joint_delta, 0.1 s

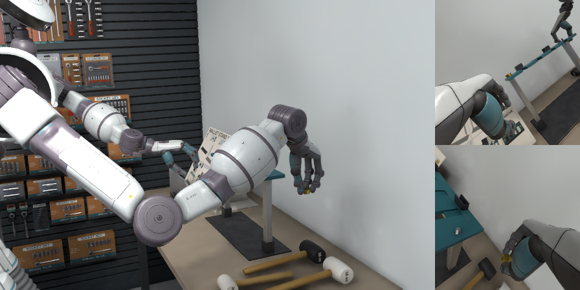R joints 58 27 -13 87 41 -84 -9, 839 -294 254, 0 1 -100, 92 38 0, 17, tips 21 38 153, 30 76 154, 5 75 155. L joints 86 73 -103 125 -25 -41 105, 645 257 203, 54 -15 -82, -80 21 -57, 34, tips 21 -31 153, 29 -85 154, 6 -85 154. Torso joints 513. Base. Camera 114 -1455 693, 35 91 -22, 93 -37 -4

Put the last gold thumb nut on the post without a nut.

R506502497499527493468485t502517495i499489497m500495498 Lt500500500 B500500500
